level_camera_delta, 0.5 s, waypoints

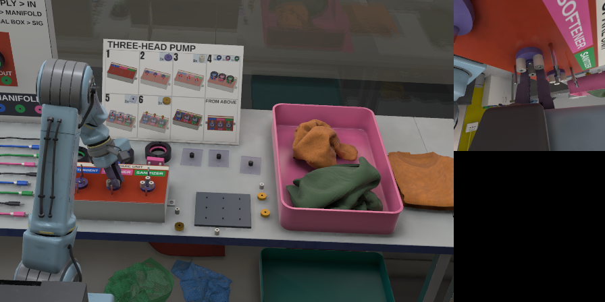R -229 1080 1253, 35 91 -21, 51 0 86, 10. Camera 1177, 3 61 79, 100 -5 0

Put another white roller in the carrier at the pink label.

R500500500500500500515
